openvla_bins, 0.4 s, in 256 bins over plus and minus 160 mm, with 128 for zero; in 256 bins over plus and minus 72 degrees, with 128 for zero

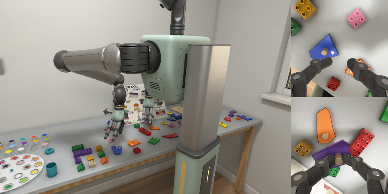R 19 146 1271, -4 97 23, -16 23 -96, 8, tips 0 -15 145, 23 84 142, 0 10 147, -23 91 139. L -156 208 1067, -5 97 24, 37 -20 91, 24, tips 0 22 145, 23 -100 131, 0 -20 146, -23 -100 131. Base. Camera 608, 3 -95 -30

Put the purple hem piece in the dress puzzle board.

202 117 172 128 114 124 0 128 128 128 128 128 128 128 128 128 128 128 128 179 137 151 128 116 124 48 128 128 128 128 128 128 128 128 128 128 128 128 128 128 128
